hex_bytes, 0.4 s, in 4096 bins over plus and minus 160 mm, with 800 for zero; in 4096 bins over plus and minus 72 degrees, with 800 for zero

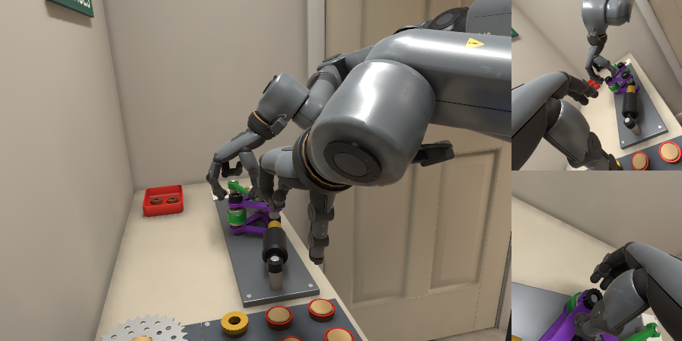R -57 286 732, 0 100 0, -99 0 14, 48, tips 23 11 122, 26 76 124, 6 76 124, -13 40 66. L 38 210 438, -12 94 31, 35 34 -87, 96, tips 17 13 122, 29 -106 123, 6 -108 124, -13 -40 67. Base. Camera 395, -2 31 95, 100 5 0

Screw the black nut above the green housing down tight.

7F07FD7FD8008008008D47BB8E48128008008008008008008008008008027F4806800800800000800800800800800800800800800800800800801800800
